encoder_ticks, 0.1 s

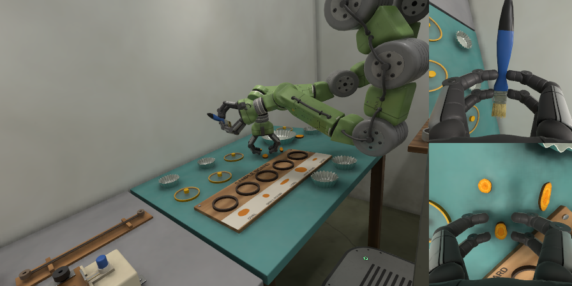R joints -37 10 49 35 138 116 -41, 487 95 13, 3 -5 -100, -77 -64 0, 34, tips 18 -25 131, 18 24 131, -18 25 130, -18 -25 130. L joints -6 -31 29 117 118 63 -1, 523 295 205, 83 49 -28, 44 -26 86, 10, tips 18 15 130, 18 -11 130, -18 -18 130, -18 19 130. Torso joints 693. Base. Camera -169 890 413, 75 -59 -30, -65 -74 -15
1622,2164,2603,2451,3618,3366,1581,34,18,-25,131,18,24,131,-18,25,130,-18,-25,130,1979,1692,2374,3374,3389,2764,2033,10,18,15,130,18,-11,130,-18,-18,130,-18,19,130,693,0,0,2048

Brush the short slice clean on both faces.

1630,2147,2668,2452,3573,3444,1554,34,18,-25,131,18,25,130,-18,26,131,-18,-25,130,1978,1692,2374,3374,3389,2764,2033,0,18,10,127,15,-1,124,-22,-10,126,-22,9,125,693,0,0,2048
